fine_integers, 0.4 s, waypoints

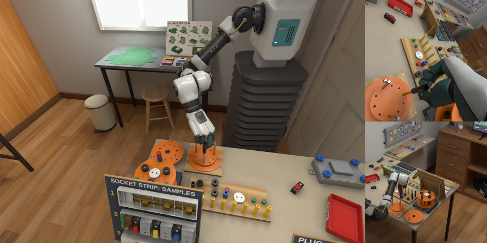R 463 -350 157, -1 0 -100, 81 59 -1, 7, tips 15 35 124, 24 56 126, 6 58 125, -10 42 56, -22 42 51. Base. Camera 954 -385 685, -76 -7 -65, -6 100 -4
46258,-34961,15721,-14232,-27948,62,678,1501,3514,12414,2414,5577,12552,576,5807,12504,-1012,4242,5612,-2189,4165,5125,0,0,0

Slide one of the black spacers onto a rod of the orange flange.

46238,-34786,13385,-14208,-27829,-92,0,1599,4284,12206,2321,5204,12384,646,5510,12403,-963,4109,5751,-2152,4165,5126,34,54,-6
